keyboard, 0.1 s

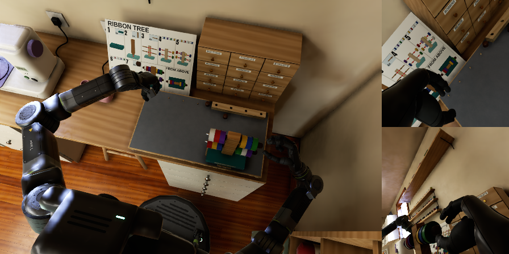R 278 851 278, -96 -3 28, 22 -72 66, 30, tips 15 25 124, 24 69 125, 6 69 125, -10 40 66, -21 39 60. L -165 890 520, -5 99 -10, -53 -11 -84, 34, tips 15 -22 124, 24 -70 125, 6 -70 125, -10 -41 66, -21 -39 59. Base. Camera 1059, 0 92 39, 100 0 0

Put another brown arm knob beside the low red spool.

L> d21 f5 k1 e4 x13 index 0 2 0 middle 0 2 0
